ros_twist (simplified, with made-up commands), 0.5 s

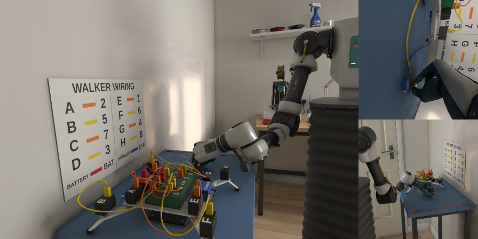R 430 -460 16, -41 -63 -66, 84 -55 0, 1, tips 15 35 124, 17 57 127, 6 44 65, -10 40 58, -21 40 53. Base. Camera 1060 4 324, -74 -65 -16, -66 75 -4

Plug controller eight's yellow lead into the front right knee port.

twist: {linear: {x: -0.046, y: -0.009, z: 0.172}, angular: {x: 0.30, y: -0.40, z: -0.19}}
gripper: {position: 0.000}
thumb: {thumb_x: 0.000, thumb_y: -0.014, thumb_z: 0.005}
index: {index_x: -0.005, index_y: 0.015, index_z: 0.007}
middle: {middle_x: 0.000, middle_y: 0.002, middle_z: -0.001}
ring: {ring_x: -0.002, ring_y: 0.005, ring_z: -0.003}
little: {little_x: 0.000, little_y: 0.000, little_z: 0.000}
cmd_vel: {linear: {x: 0.000, y: 0.000}, angular: {z: 0.000}}
